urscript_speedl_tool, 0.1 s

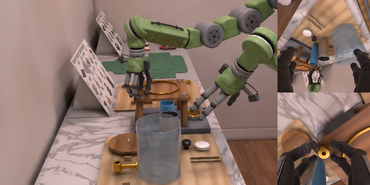R -20 524 1406, 0 100 0, 59 0 81, 31, tips 19 -24 147, 18 23 147, -18 24 146, -18 -24 146. L 208 455 1090, -40 82 41, -71 0 -70, 126, tips 18 74 146, 18 -74 147, -18 -74 147, -18 74 146. Base. Camera 697, -1 35 94, 100 4 0

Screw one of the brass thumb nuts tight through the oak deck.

speedl(in_tool([-0.003, -0.003, 0.000, -0.01, 0.00, 0.06]), a=5) # right
rq_move(217) # right
set_thumb([0.000, 0.000, 0.000]) # right
set_index([0.000, 0.000, 0.000]) # right
set_middle([0.000, 0.000, 0.000]) # right
set_ring([0.000, 0.000, 0.000]) # right
speedl(in_tool([0.000, 0.000, 0.000, 0.00, 0.00, 0.00]), a=5) # left
rq_move(0) # left
set_thumb([0.000, 0.000, 0.000]) # left
set_index([0.000, 0.000, 0.000]) # left
set_middle([0.000, 0.000, 0.000]) # left
set_ring([0.000, 0.000, 0.000]) # left
set_base([0.000, 0.000, 0.00])
